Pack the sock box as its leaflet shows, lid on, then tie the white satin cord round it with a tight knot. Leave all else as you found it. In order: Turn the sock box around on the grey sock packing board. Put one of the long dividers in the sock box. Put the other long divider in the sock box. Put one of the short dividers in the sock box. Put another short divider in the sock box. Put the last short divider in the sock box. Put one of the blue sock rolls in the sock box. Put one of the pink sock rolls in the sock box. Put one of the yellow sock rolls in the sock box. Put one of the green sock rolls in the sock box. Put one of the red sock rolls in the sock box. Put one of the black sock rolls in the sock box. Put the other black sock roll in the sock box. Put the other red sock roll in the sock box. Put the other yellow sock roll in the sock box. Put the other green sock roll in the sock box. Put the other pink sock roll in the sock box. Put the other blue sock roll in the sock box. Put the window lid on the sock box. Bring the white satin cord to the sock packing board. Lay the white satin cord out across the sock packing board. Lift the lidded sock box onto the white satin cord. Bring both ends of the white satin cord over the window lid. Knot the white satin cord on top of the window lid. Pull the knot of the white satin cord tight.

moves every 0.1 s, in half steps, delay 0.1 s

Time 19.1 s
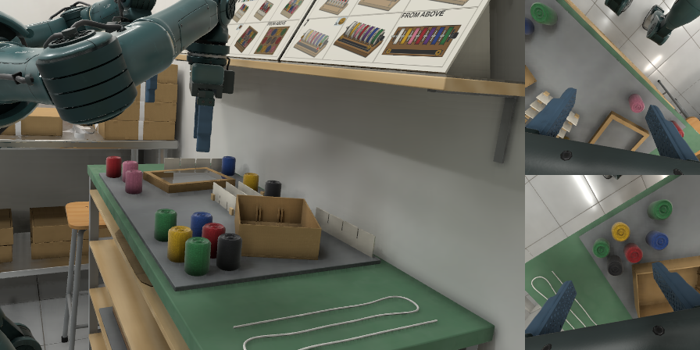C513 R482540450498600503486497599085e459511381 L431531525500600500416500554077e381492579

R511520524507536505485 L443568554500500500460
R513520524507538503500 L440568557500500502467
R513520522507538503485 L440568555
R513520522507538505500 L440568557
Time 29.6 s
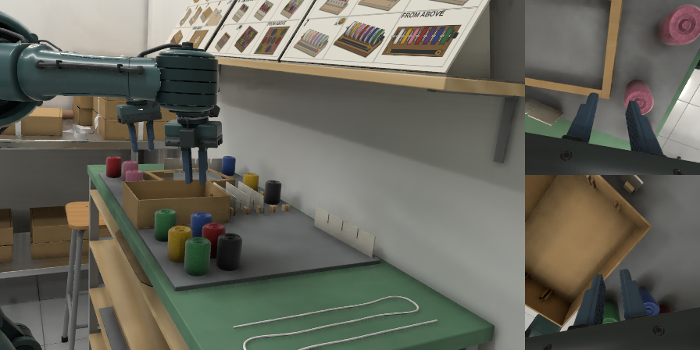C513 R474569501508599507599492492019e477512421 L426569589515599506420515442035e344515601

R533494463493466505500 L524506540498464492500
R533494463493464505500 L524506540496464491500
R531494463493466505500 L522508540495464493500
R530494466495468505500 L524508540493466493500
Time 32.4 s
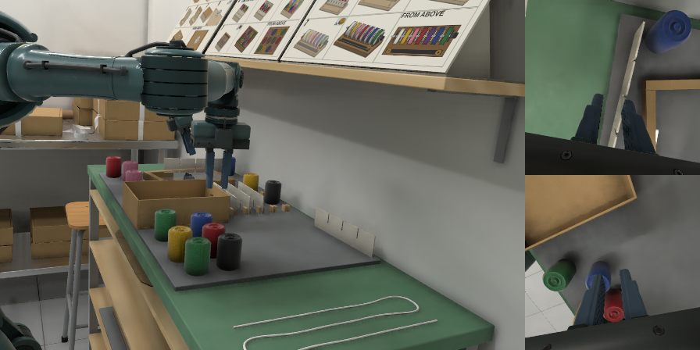C513 R485567488500600500595500530019e476512413 L452577632531594514541500409020e366522593

L524524485500502500500
L515532491
L504536497
L500536498
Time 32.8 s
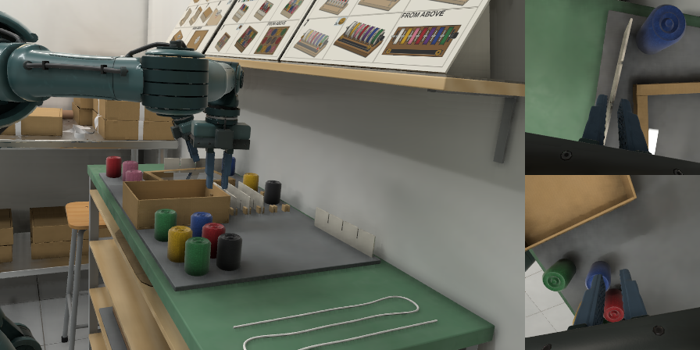C513 R485567488500600500595500530019e476512413 L456584629531594513540500408015e371525590

L500528500
L500514500
hold
L500500500
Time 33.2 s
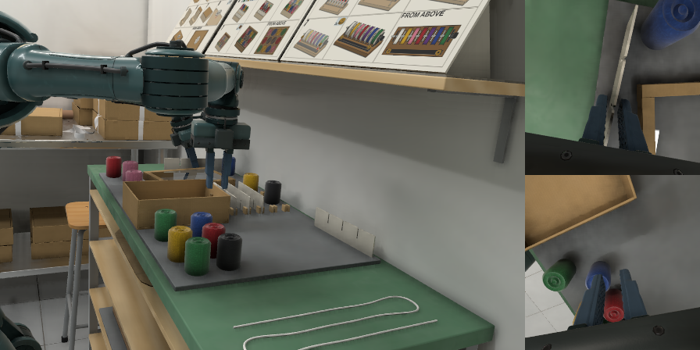C513 R485567488500600500595500530019e476512413 L456587629531594513540500408015e371527589

L500500500500500500485
hold
L500500500
hold
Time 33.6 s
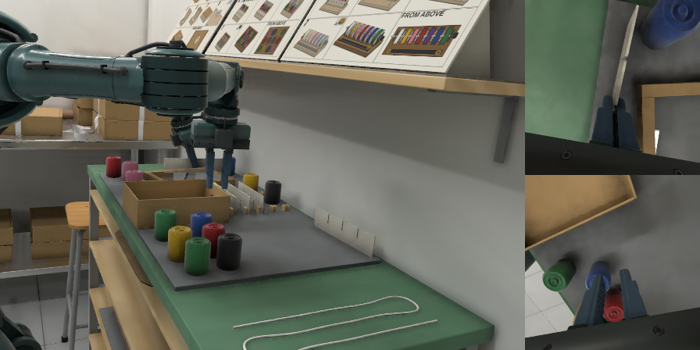C513 R485567488500600500595500530019e476512413 L456587629531594513540500408002e371527589

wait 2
L500488500
L500474500
L500462500502500498500
L502456498505500493500
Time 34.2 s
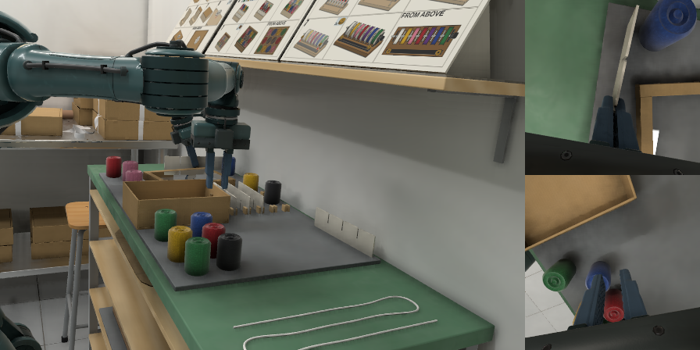C513 R485567488500600500595500530019e476512413 L456584629531594513540500408002e370525590

L504446489507500486500
L505440473509500482500
L504440446507500484500
L503450422502498491500
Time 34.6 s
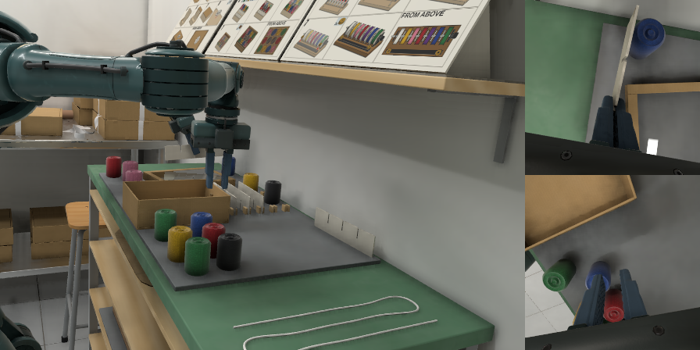C513 R485567488500600500595500530019e476512413 L457574626540590518540501408002e363522595

L501472404497498505500e493476504
L499492394493498514500
L496502389489498518500
L496502389491498516500
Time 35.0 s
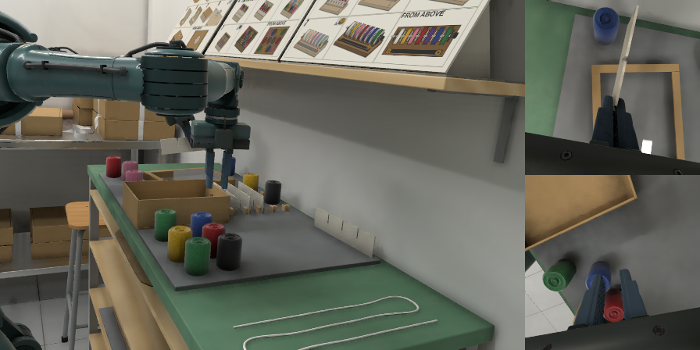C513 R485567488500600500595500530019e476512413 L457567607539590518541501409002e360518596

L499500390494498511500
L501500392
L501500394
L499500394500498500500
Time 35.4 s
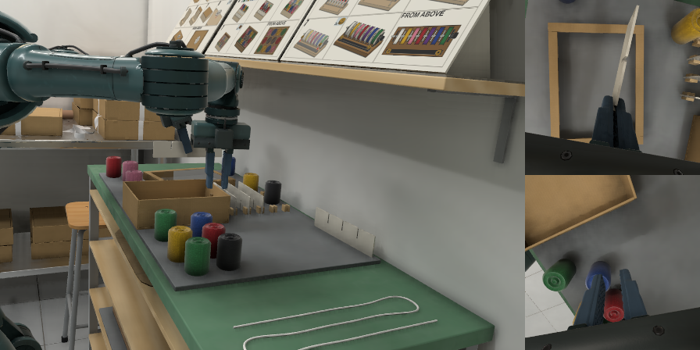C513 R485567488500600500595500530019e476512413 L456567580531594515543500410002e367516593

L501500392
L501500392498498500500
L501500394498498500500
L501500394500498500500e552490463
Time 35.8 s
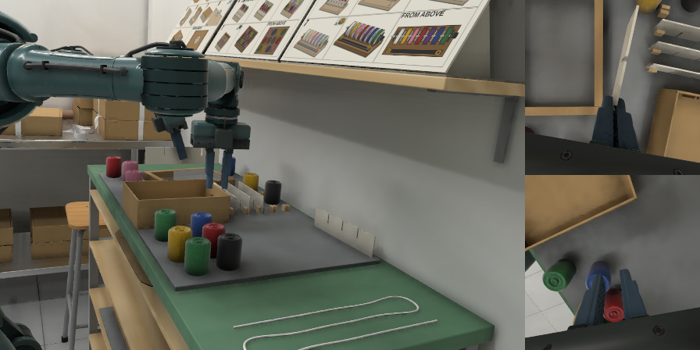C513 R485567488500600500595500530019e476512413 L456567560531594515544500410002e373516589

L499500394500498500500
L499500394500498500500
L501504402
L501508412500498500500
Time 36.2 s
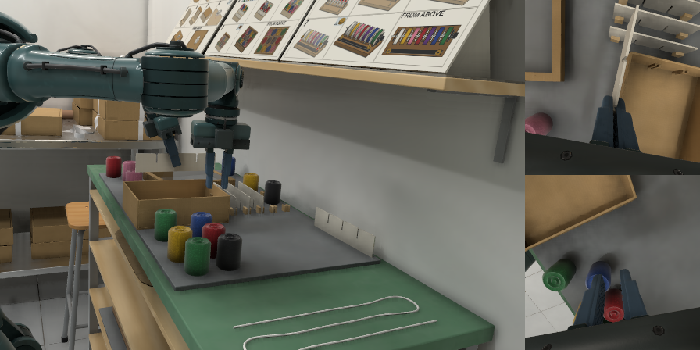C513 R485567488500600500595500530019e476512413 L456567535531594516546500411002e387515578

L500510437
L500510461
L501508484
hold
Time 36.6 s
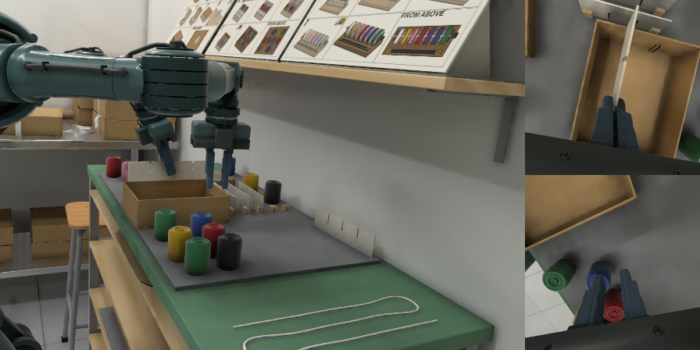C513 R485567488500600500595500530019e476512413 L456569523530594516546500411002e392516573

hold
hold
L498500498498500502500
L497500496497500505500
L499502494495500505500
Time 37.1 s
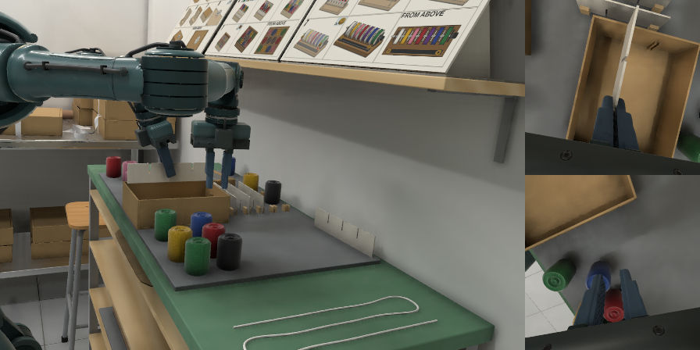C513 R485567488500600500595500530019e476512413 L456570522529594515546500411002e392517572

L499504494495502505500
L499506496
L500506500
L500506500
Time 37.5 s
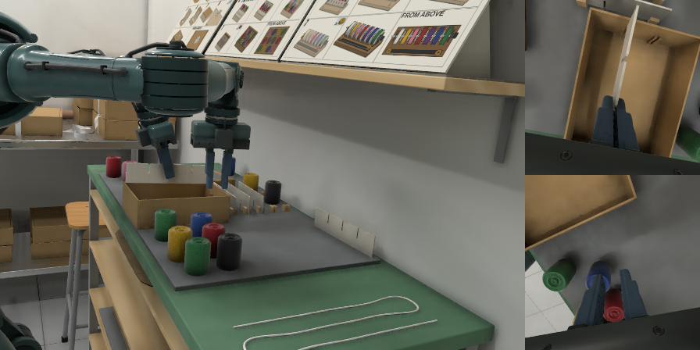C513 R485567488500600500595500530019e476512413 L455571521527596512546499411002e392517572

L502504502
L505502503
L505502503
L504502501
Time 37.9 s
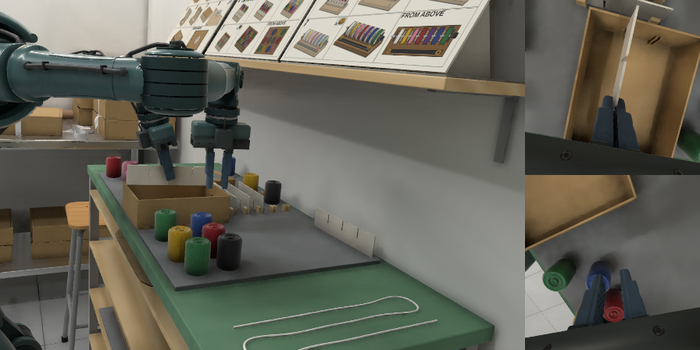C513 R485567488500600500595500530019e476512413 L456572522527596513546499411002e392518572

L502504500502500498500
L500506500503500495500
L498506500503500493500
L498508500503500493500
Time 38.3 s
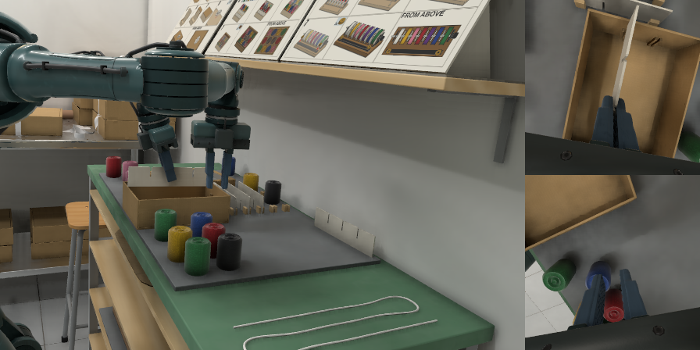C513 R485567488500600500595500530019e476512413 L456572522529595514546499411002e392518572

L500500500500500500500
L500500500500500502500
hold
hold
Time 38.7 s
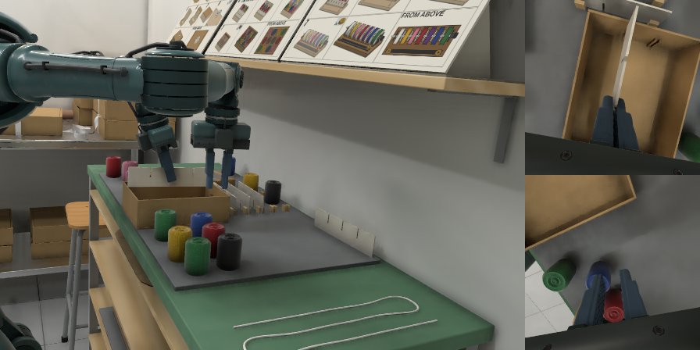C513 R485567488500600500595500530019e476512413 L456572522529595514546499411002e392518572

hold
hold
L500494500502500498500
L500488500
L500486500
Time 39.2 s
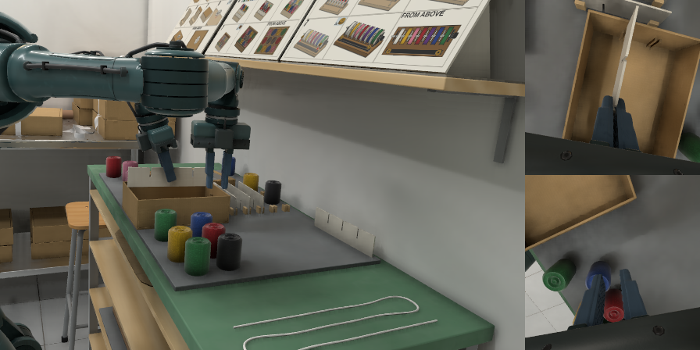C513 R485567488500600500595500530019e476512413 L456572522531594515545499411002e392518572

L500486500
hold
hold
hold
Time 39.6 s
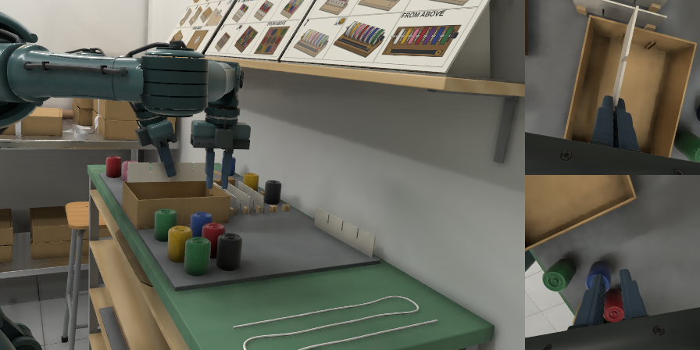C513 R485567488500600500595500530019e476512413 L456569522531594515546499411002e392517572

L498500500
L498500498499498504500
L498502498497498507500
L498506498497500505500
L498508498
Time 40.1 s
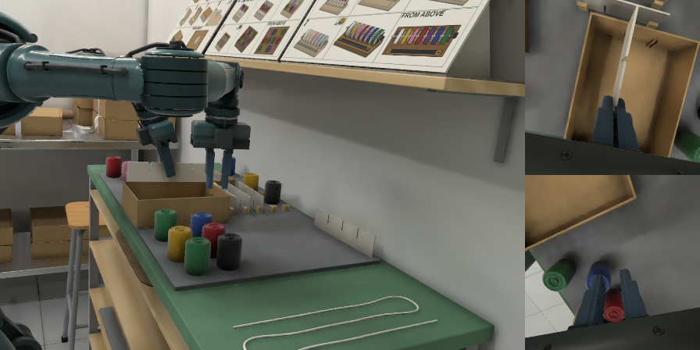C513 R485567488500600500595500530019e476512413 L456570522527595514546499411002e392517572

L498508500
L500506500
L502504502
L505502503
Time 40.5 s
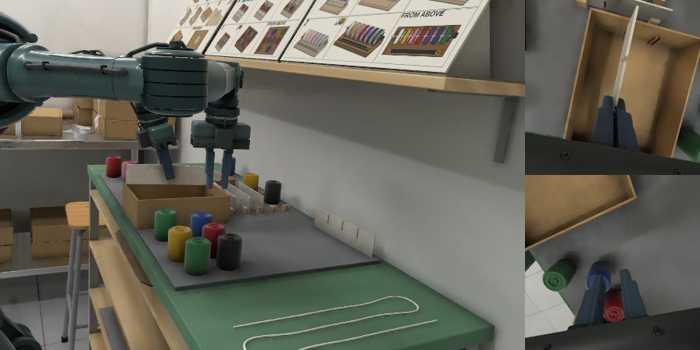C513 R485567488500600500595500530019e476512413 L456571522527595513546499411002e392518572

L505502503
L504502501
L502504500502500498500
L500506500503500495500
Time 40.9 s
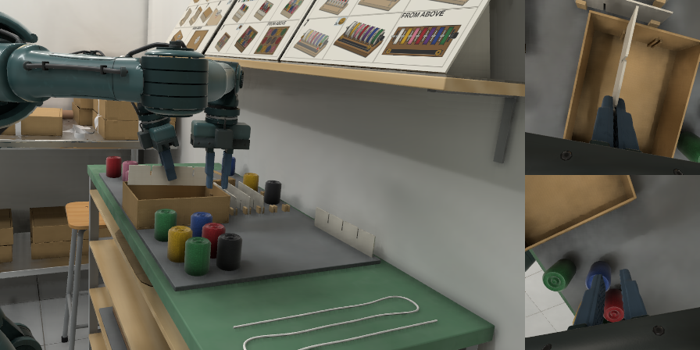C513 R485567488500600500595500530019e476512413 L457572522528595514546499411002e392518572

L498506498503500493500
L498508500503500493500
L500500500500500500500
L500500500500500500500
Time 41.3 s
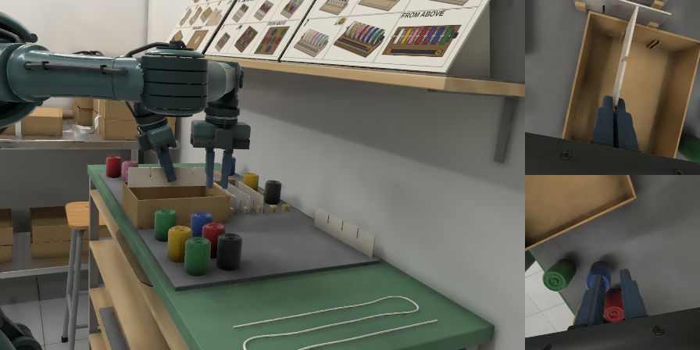C513 R485567488500600500595500530019e476512413 L456572522531594515546499411002e392518572

hold
hold
hold
hold
L500494502502500498500
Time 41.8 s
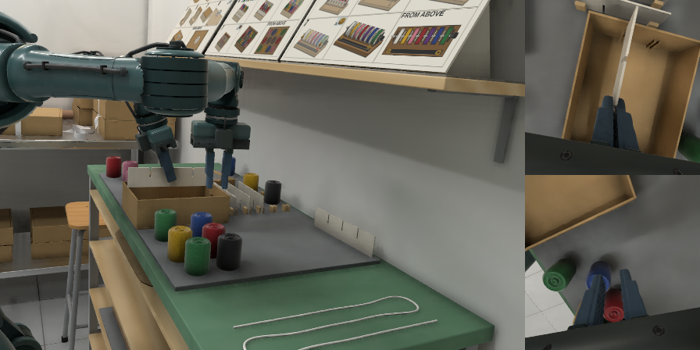C513 R485567488500600500595500530019e476512413 L456572522531594515546499411002e392518572

L500488500
L500484500
L500486500
L500492500
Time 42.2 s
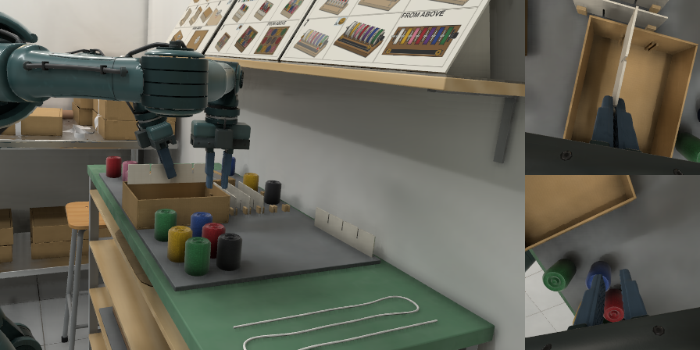C513 R485567488500600500595500530019e476512413 L456569522532594515546499411002e392517572

hold
hold
L500500500500500502500
L500500498499500504500
L500502498497500507500
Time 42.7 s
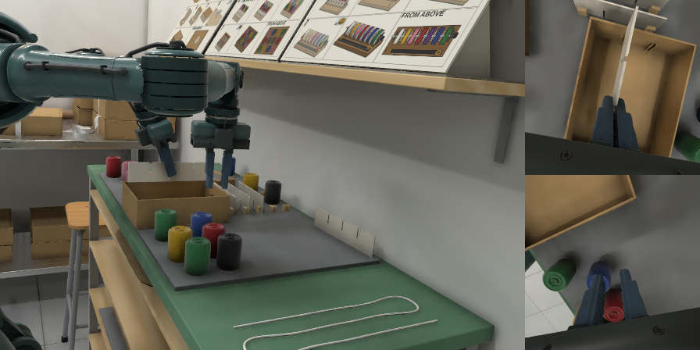C513 R485567488500600500595500530019e476512413 L456569522531594515546499411002e392517572

L500506498
L500508498498500502500
L500508500
L500508500
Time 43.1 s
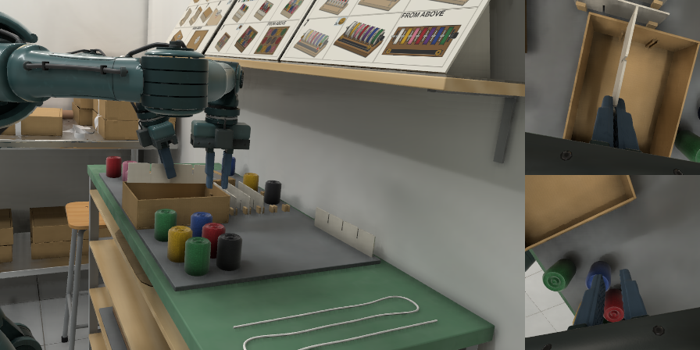C513 R485567488500600500595500530019e476512413 L456571522528595514546499411002e392517572

L502506502
hold
L505500503
L505500503
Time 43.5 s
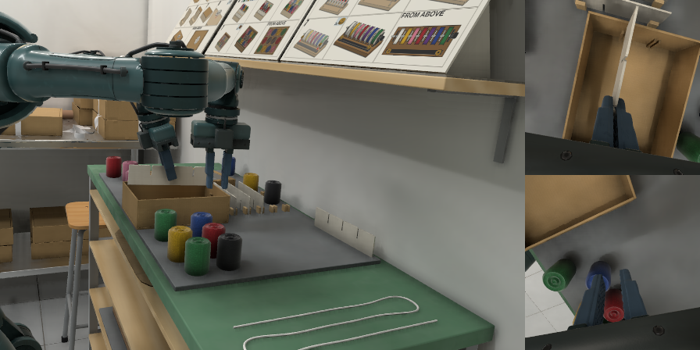C513 R485567488500600500595500530019e476512413 L457571522528595514546499411002e392518572

L502504502502500498500
L500506498503500495500
L500506498503500495500
L500506500503500495500
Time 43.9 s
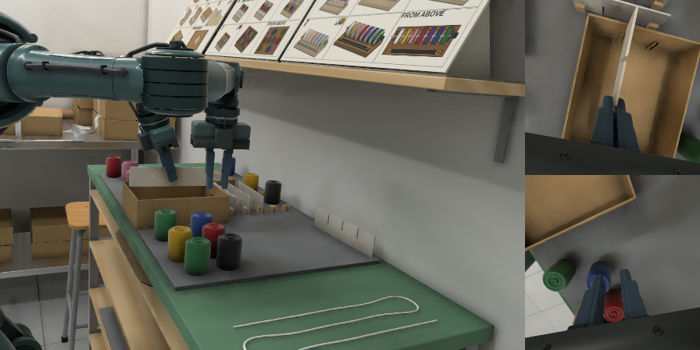C513 R485567488500600500595500530019e476512413 L457572522530594515546500411002e392518572

L500508500501500496500
L498510500
L498512500
L500512500
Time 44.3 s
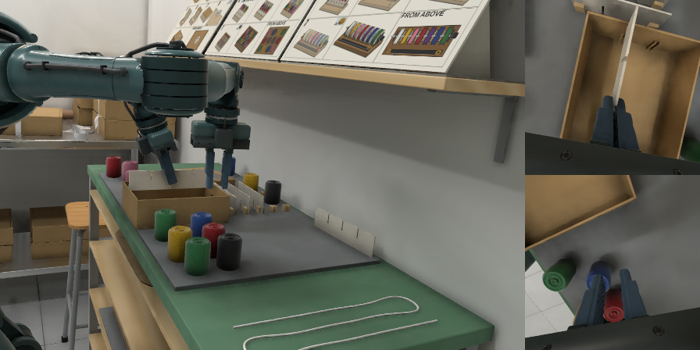C513 R485567488500600500595500530019e476512413 L457574522532593516546499411002e392519572

L500512500
L500510500
L500508500
L500506500
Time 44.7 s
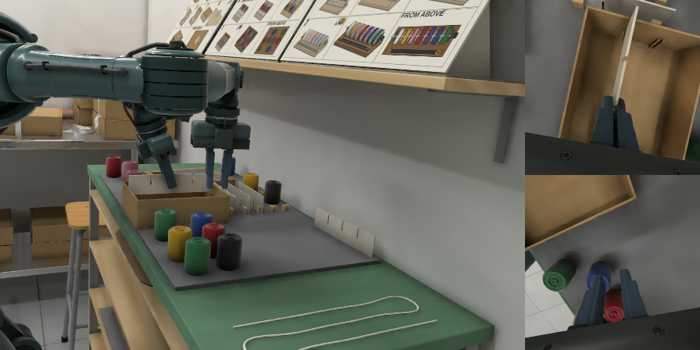C513 R485567488500600500595500530019e476512413 L457577522532593516546499411002e392520572

L500508500
L500510500
L500512500
L500512500
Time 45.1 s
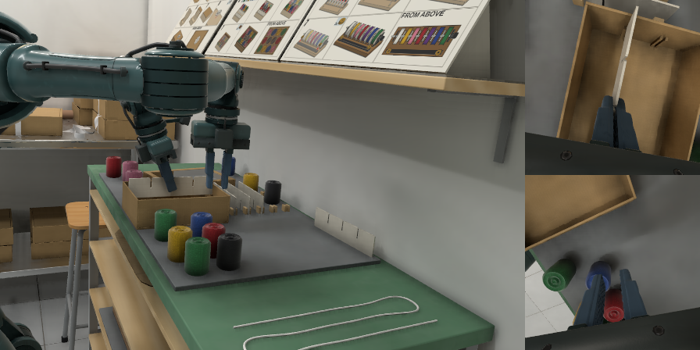C513 R485567488500600500595500530019e476512413 L457579522532593516546499411002e392522572

L500512500
L500512498
L500512498
L500510500
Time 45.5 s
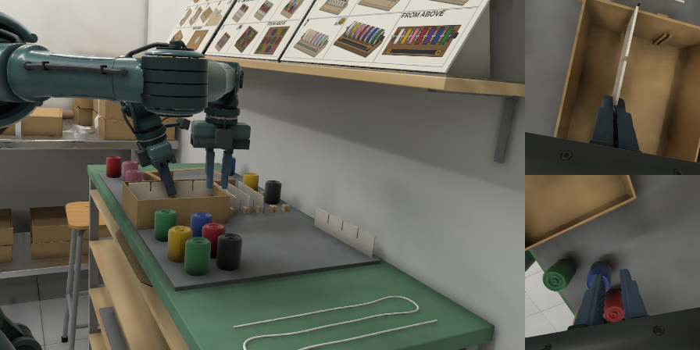C513 R485567488500600500595500530019e476512413 L457581522532593516546499411002e392523571

L500510500
L500512500
L500512500
L500512500
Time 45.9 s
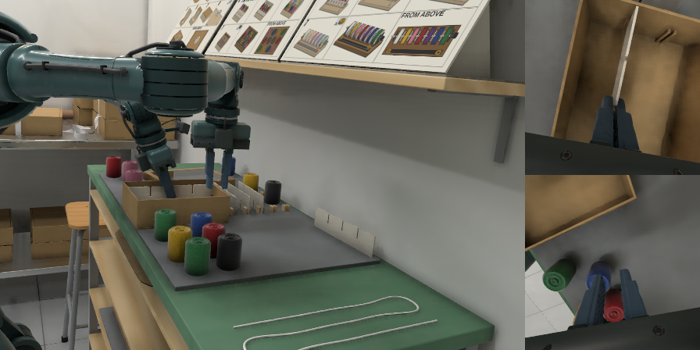C513 R485567488500600500595500530019e476512413 L457584522532593516546499411002e392524571

L500512500
L500512500
L500510500
L500508500
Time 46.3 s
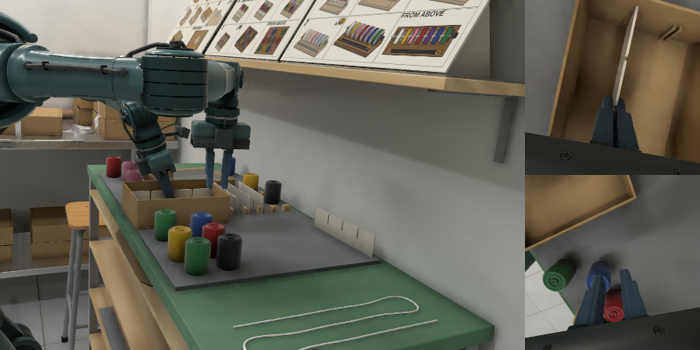C513 R485567488500600500595500530019e476512413 L457586522532593516546499411002e392525571

hold
hold
hold
L500498500502500500514
L500500500502500500511
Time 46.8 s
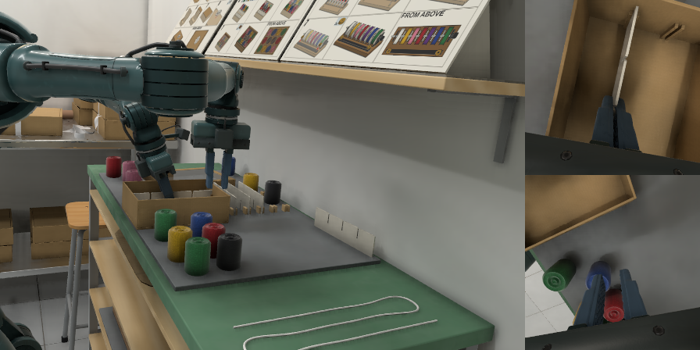C513 R485567488500600500595500530019e476512413 L457587522532593516546500411004e392526571

L500500500
hold
hold
hold
R511502502502500498500 L500488500
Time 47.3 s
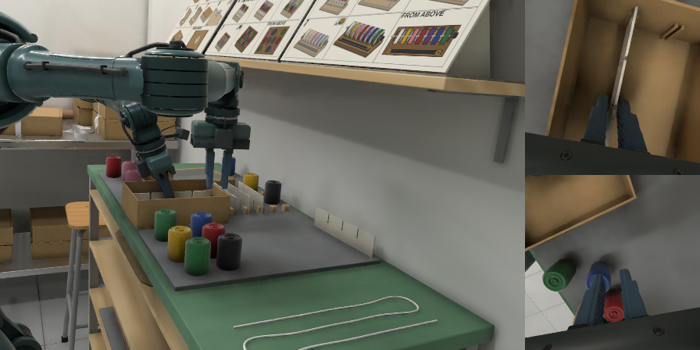C513 R485567488500600500595500530019e476512413 L457587522532593517546500411013e392526571

R525504503503498495505 L500472500
R546508505506496489500 L498448502500502500500
R565510510509494482509 L497432505500506502500
R578512513511492475500 L496436509501516506500
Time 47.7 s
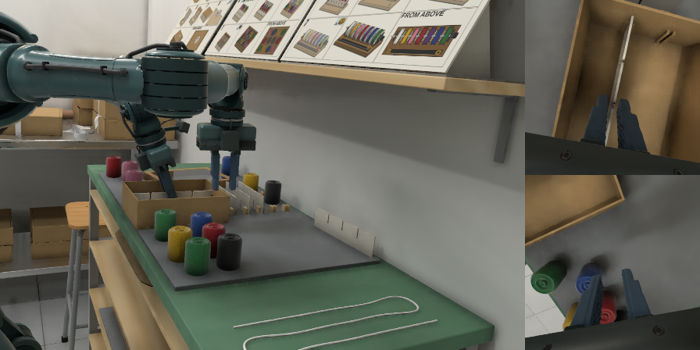C513 R492569489506600503595493532028e476513413 L457579522533593516545500411013e392521572

R586512513513492471505 L493448516502528512500
R596514513513492471500 L491458518505534513500
R603514514513492473500 L490460520505534513500
R605516514510492480500 L487468525505534513500
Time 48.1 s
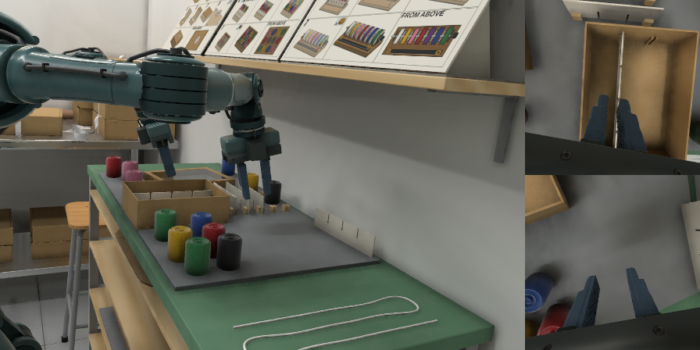C513 R508571492522597512590475536034e476514412 L455569525529595513529504404013e390516575

R603516514505490485500 L483476530504534511500
R603516516500490492500 L481486536504534511500
R601516515499492494500e510506559 L480492541505534513500
R592514512500492492500e507508556 L478496543505534513500
